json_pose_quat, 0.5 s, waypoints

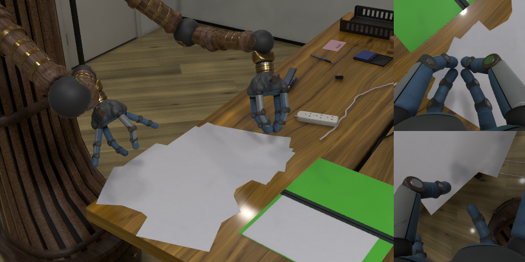R 406 9 21, 65 -3 -76, -76 2 -65, 50, tips 0 -35 179, 146 0 158, 0 35 179, -146 0 157. L 808 262 106, 41 -42 -81, -9 -90 42, 15, tips 0 17 179, 17 0 179, 0 -17 179, -18 -1 179. Base. Camera 1471 -1064 998, -50 69 -52, 82 58 -2
{"right": {"position": [0.406, 0.009, 0.021], "rotation": [0.238, -0.653, 0.675, -0.249], "gripper": 0.050, "thumb": [0.000, -0.035, 0.179], "index": [0.146, 0.000, 0.158], "middle": [0.000, 0.035, 0.179], "ring": [-0.146, 0.000, 0.157]}, "left": {"position": [0.808, 0.262, 0.106], "rotation": [0.221, 0.951, 0.002, 0.216], "gripper": 0.015, "thumb": [0.000, 0.017, 0.179], "index": [0.017, 0.000, 0.179], "middle": [0.000, -0.017, 0.179], "ring": [-0.018, -0.001, 0.179]}, "base": [0.000, 0.000, 0.000]}

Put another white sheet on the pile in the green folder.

{"right": {"position": [0.417, 0.009, 0.000], "rotation": [0.252, -0.647, 0.669, -0.263], "ring": [-0.146, 0.000, 0.158]}, "left": {"position": [0.814, 0.264, 0.112], "rotation": [0.220, 0.951, 0.002, 0.217], "index": [0.018, 0.000, 0.179], "ring": [-0.018, -0.001, 0.180]}}
